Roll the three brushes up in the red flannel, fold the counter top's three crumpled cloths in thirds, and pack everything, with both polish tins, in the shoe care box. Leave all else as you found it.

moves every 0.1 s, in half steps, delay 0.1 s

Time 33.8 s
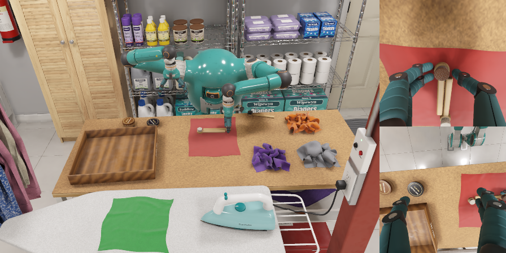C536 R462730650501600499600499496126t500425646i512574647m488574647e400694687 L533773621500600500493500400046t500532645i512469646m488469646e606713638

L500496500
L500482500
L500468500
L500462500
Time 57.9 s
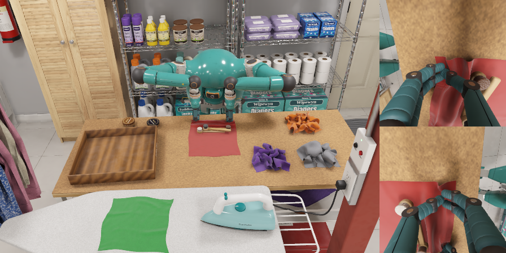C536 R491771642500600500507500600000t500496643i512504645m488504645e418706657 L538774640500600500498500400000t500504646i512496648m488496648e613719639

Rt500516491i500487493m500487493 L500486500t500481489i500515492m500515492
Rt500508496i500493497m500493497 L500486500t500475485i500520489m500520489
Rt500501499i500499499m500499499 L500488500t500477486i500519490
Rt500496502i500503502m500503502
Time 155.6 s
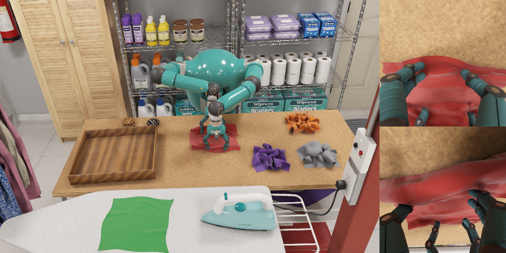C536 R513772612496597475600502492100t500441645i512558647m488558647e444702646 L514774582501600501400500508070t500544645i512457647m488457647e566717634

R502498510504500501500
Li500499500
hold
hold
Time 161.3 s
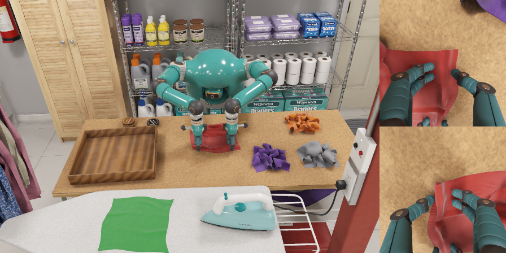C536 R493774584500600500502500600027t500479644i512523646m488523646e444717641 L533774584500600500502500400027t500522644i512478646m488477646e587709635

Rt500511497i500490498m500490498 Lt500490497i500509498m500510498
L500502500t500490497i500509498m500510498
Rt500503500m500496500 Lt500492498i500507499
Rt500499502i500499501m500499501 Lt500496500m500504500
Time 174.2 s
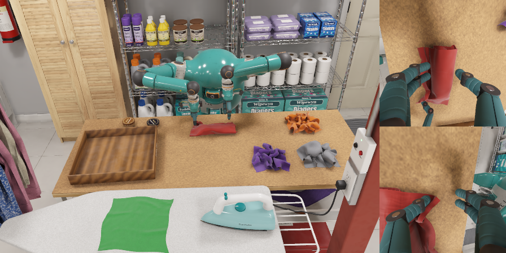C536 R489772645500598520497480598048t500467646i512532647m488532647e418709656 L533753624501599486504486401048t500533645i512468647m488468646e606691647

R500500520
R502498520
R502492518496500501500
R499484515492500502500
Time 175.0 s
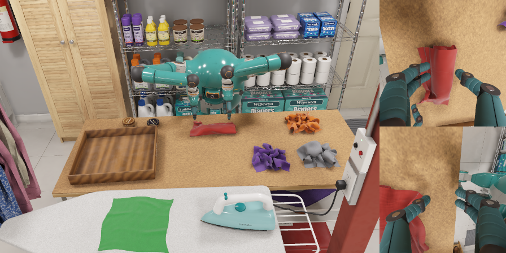C536 R489767652500599514497486599048t500467646i512532647m488532647e416704660 L533753624501599486504486401048t500533645i512468647m488468646e606691647

hold
R500500500
hold
hold
R505486485496500499500t500496500i500504500m500504500 L500502498502500502500t500504500i500496500m500495500
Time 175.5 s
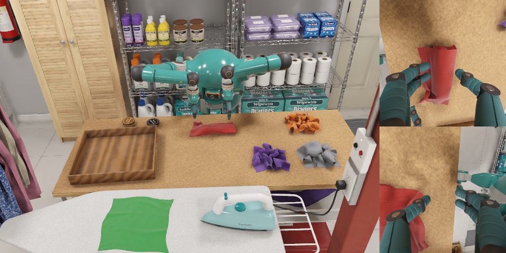C536 R489766652500599514497486599048t500467646i512532647m488532647e416704660 L533753624501599486504486401048t500533645i512468647m488468646e606691647

R512474469494500499500t500489500i500511500m500511500 L499502494504500501500t500513500i500487500m500487500
R515472462494500499500 L501504494506500501500t500513500i500486500m500486500
R515476462494500501500 L501506494506500501500
R512480461494500501500 L499506494506500499500i500495500
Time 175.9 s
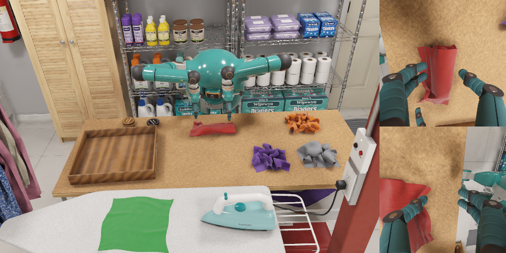C536 R491761645500600510497490599066t500458646i512541647m488541647e419702658 L533753623500599489504489401070t500544645i512457647m488457647e606693646

R512488459494500499500 L499506494506500499500
R511494457494500499500e518494490 L499508496506500501500
R513500452 L501508494504500501500
R514500448496500499500 L501508494504500501500
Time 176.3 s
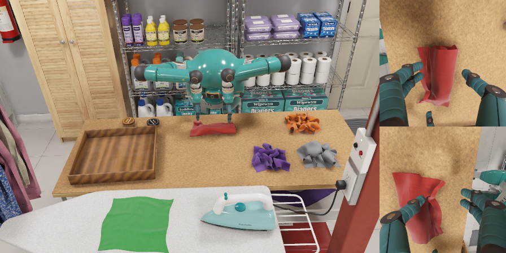C536 R494759636500600506497494600069t500456646i512543647m488543647e423702655 L533755622501600494504494400075t500547645i512454647m488454646e605694645

R511502447494500499500 L499510494504500499500
R510502449 L497512496504500499500
R511502453494500501500 L497512496504500501500
R510502461494500499500 L499514496504500501500
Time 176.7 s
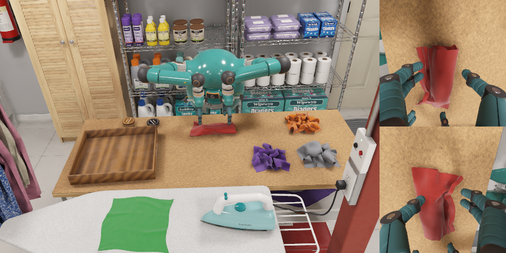C536 R497759624500600503497497600069t500456646i512543647m488543647e428703652 L533757621501600497504497400075t500547645i512454647m488454646e604696644

R506504470496500499500e511496496 L500514498504500501500
R504510479e505500497 L498518498504500499500
R503516487498500500500 L498520498
R502524491 L500524498
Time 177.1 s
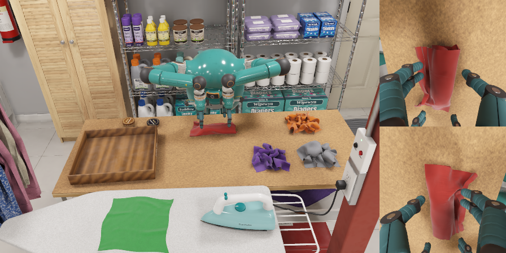C536 R498761618500600500497500600069t500456646i512543647m488543647e430704650 L532761620501600500504500400075t500547645i512454647m488454646e603698643

R501528494 L500526500
R500518498 L500516500
L500506500
R500500500 L500500500
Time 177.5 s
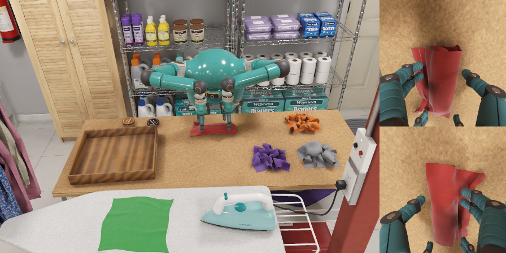C536 R498765617500600500497500600069t500456646i512543647m488543647e430706650 L532765620500600500504500400075t500547645i512454647m488454646e604700642

hold
hold
hold
R500510500 L500510500
R502522500 L502522500
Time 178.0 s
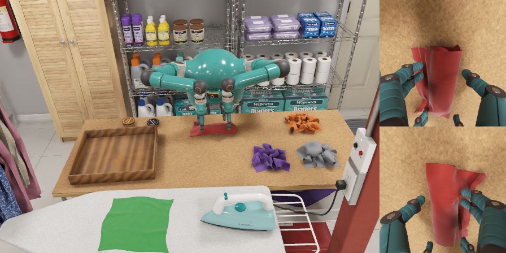C536 R498766617500600499497501600069t500456646i512543647m488543647e430706649 L532765620500600500504500400075t500547645i512454647m488454646e604700642

R502526500 L502528500e500504498
R502526500 L502526500
R502526502 L502524500
R502524502 L502524500
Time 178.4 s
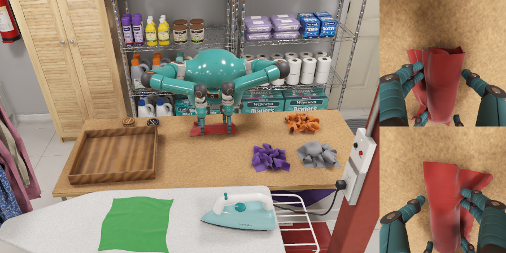C536 R499772617500600500497500600069t500456646i512543647m488543647e430709648 L533771620501600500504500400075t500547645i512454647m488454646e604701641

R500514500 L502516502
hold
hold
Rt500504500i500496500m500496500 Lt500495500i500504500m500504500
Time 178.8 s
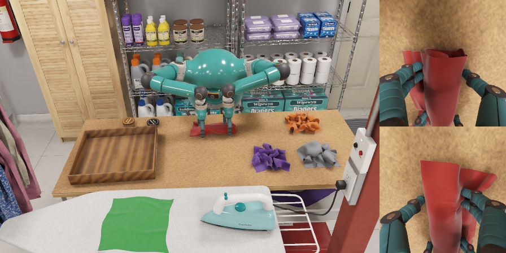C536 R499774617500600500497500600069t500456646i512543647m488543647e430710648 L533773620501600500504500400075t500547645i512454647m488454646e604702641

Rt500505500i500495500m500495500 Li500505500m500505500
Ri500495500m500495500 Lt500495500m500505500
Rt500505500i500495500m500495500 Lt500495500i500505500m500505500
Rt500505500i500495500m500495500 Lt500495500i500505500m500505500
Rt500505500i500495500m500495500 Lt500495500i500505500m500505500
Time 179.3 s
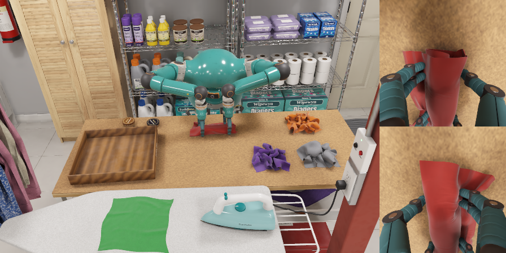C536 R499773617500600500497500600059t500462646i512538647m488537647e430710648 L533773620500600500504500400064t500541645i512460647m488460646e604702641

Rt500505500i500495500m500495500 Lt500495500i500505500m500505500
Rt500505500i500495500m500495500 Lt500495500i500505500m500505500
Rt500505500i500495500m500495500 Lt500495500i500505500m500505500
Rt500506500i500495500m500495500 Lt500495500i500505500m500505500
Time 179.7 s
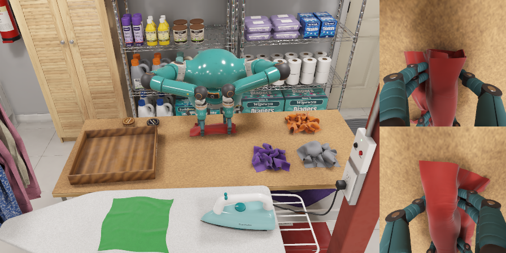C536 R499773617500600500497500600048t500468646i512533647m488532647e430710648 L533773620500600500504500400053t500535645i512465647m488465647e604702641

Rt500506500i500495500m500495500 Lt500495500i500505500m500505500
Rt500506500i500495500m500495500 Lt500495500i500505500m500505500
Rt500506500i500495500m500495500 Lt500495500i500506500m500505500
Rt500506500i500495500m500495500 Lt500495500m500505500
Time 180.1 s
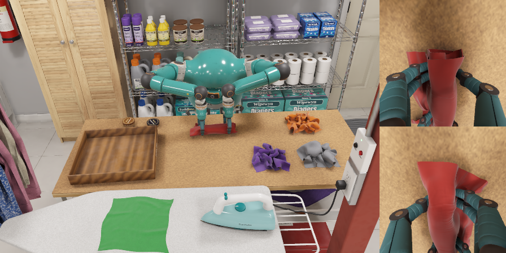C536 R499773617500600500497500600037t500474646i512529647m488528647e430710648 L533773620500600500504500400044t500531646i512469647m488470647e604702641

Rt500506500i500494500m500494500 Lt500495500i500506500m500505500
Rt500506500m500494500 Lt500499500i500506500m500505500
Rt500506499i500494499m500494499 L500502498m500506499
Rt500507499i500493499m500494499 Li500502499
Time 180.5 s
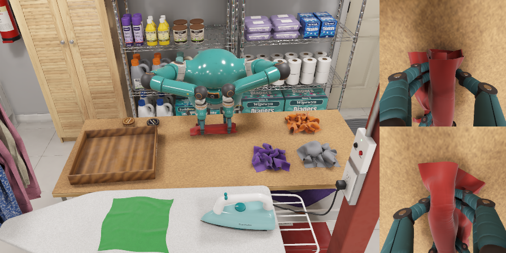C536 R499773617500600500497500600029t500479646i512526647m488524647e430710648 L533773620500600500504500400042t500531646i512470647m488472647e604702641

Rt500502499m500493499 Lm500506499
Ri500497499
Ri500498499
Rm500494499 Lt500496499i500503500m500503500
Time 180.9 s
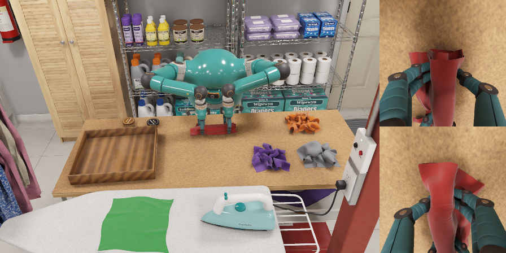C536 R499773617500600500497500600027t500479646i512525647m488521647e430710648 L533773620500600500504500400043t500532646i512471647m488473647e604702641

Rt500502499m500494499 Lt500492498i500506499m500505499
Rm500498499 Lt500488497i500508498m500508498
Rt500506498i500496499m500495498 Lt500488497i500509498m500509498
Rt500510497i500493498m500493497
